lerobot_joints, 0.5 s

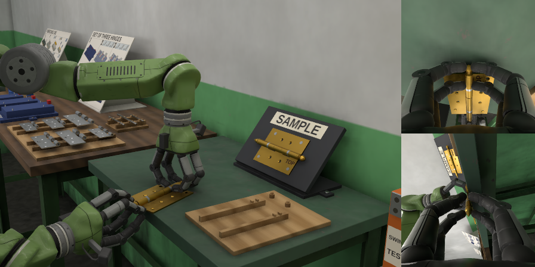R joints -33 -42 0 102 25 40 152, 366 -108 5, 97 25 -1, -6 20 -98, 1, tips 18 -9 146, 18 8 145, -18 13 146, -18 -12 145. L joints -29 4 65 24 143 116 -82, 498 -46 0, -3 -1 -100, 30 -95 0, 5, tips 19 11 130, 18 -10 130, -18 -10 130, -18 13 130. Torso joints 728. Base. Camera 25 -913 415, 50 82 -28, 85 -53 0
{"right_j1.pos": -33.4, "right_j2.pos": -42.0, "right_j3.pos": 0.2, "right_j4.pos": 102.1, "right_j5.pos": 24.5, "right_j6.pos": 40.1, "right_j7.pos": 151.9, "right_grip.pos": 1, "right_thumb_x.pos": 18.4, "right_thumb_y.pos": -9.3, "right_thumb_z.pos": 146.1, "right_index_x.pos": 18.4, "right_index_y.pos": 7.6, "right_index_z.pos": 145.4, "right_middle_x.pos": -18.4, "right_middle_y.pos": 12.9, "right_middle_z.pos": 145.6, "right_ring_x.pos": -18.4, "right_ring_y.pos": -12.1, "right_ring_z.pos": 145.3, "left_j1.pos": -29.4, "left_j2.pos": 4.0, "left_j3.pos": 65.4, "left_j4.pos": 23.8, "left_j5.pos": 142.8, "left_j6.pos": 116.1, "left_j7.pos": -81.8, "left_grip.pos": 4, "left_thumb_x.pos": 19.1, "left_thumb_y.pos": 10.9, "left_thumb_z.pos": 129.8, "left_index_x.pos": 18.4, "left_index_y.pos": -10.0, "left_index_z.pos": 130.2, "left_middle_x.pos": -18.4, "left_middle_y.pos": -10.0, "left_middle_z.pos": 129.9, "left_ring_x.pos": -18.4, "left_ring_y.pos": 13.3, "left_ring_z.pos": 130.2, "t1.pos": 727.9, "forward.pos": 0.0, "left.pos": 0.0, "turn_left.pos": 0.0}

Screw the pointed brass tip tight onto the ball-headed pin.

{"right_j1.pos": -18.4, "right_j2.pos": -41.4, "right_j3.pos": -0.9, "right_j4.pos": 102.3, "right_j5.pos": -4.4, "right_j6.pos": 35.3, "right_j7.pos": 165.9, "right_grip.pos": 17, "right_thumb_x.pos": 18.4, "right_thumb_y.pos": -18.6, "right_thumb_z.pos": 146.8, "right_index_x.pos": 18.4, "right_index_y.pos": 18.2, "right_index_z.pos": 146.6, "right_middle_x.pos": -18.4, "right_middle_y.pos": 19.4, "right_middle_z.pos": 147.1, "right_ring_x.pos": -18.4, "right_ring_y.pos": -18.4, "right_ring_z.pos": 147.0, "left_j1.pos": -29.4, "left_j2.pos": 4.0, "left_j3.pos": 65.6, "left_j4.pos": 23.6, "left_j5.pos": 142.7, "left_j6.pos": 116.3, "left_j7.pos": -82.6, "left_grip.pos": 0, "left_thumb_x.pos": 18.7, "left_thumb_y.pos": 1.3, "left_thumb_z.pos": 124.2, "left_index_x.pos": 19.4, "left_index_y.pos": 9.1, "left_index_z.pos": 116.1, "left_middle_x.pos": -17.4, "left_middle_y.pos": 9.8, "left_middle_z.pos": 115.2, "left_ring_x.pos": -17.4, "left_ring_y.pos": -10.2, "left_ring_z.pos": 112.5, "t1.pos": 728.0, "forward.pos": -0.2, "left.pos": 0.0, "turn_left.pos": 0.0}
